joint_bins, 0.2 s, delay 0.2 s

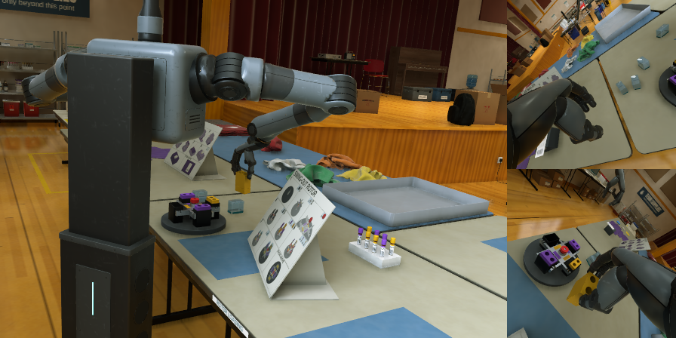R joints 54 76 -80 126 62 -28 4, 486 -115 1021, 8 1 -100, 41 91 5, 44, tips 18 17 124, 26 78 125, 6 78 125, -14 43 57. L joints 17 68 -17 104 73 -59 -4, 591 362 1090, 0 0 -100, -89 46 0, 39, tips 17 -19 124, 26 -74 125, 6 -75 124, -13 -40 66. Torso joints 818. Base. Camera -1066 -732 1425, 91 34 -23, 37 -93 8

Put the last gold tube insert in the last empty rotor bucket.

107 87 131 127 65 90 169 77 128 128 128 128 128 128 128 128 128 128 128 128 128 128 128 128 128 128 128 104 128 128 128 128 128 128 128 128 128 128 128 128 128 128 128 128
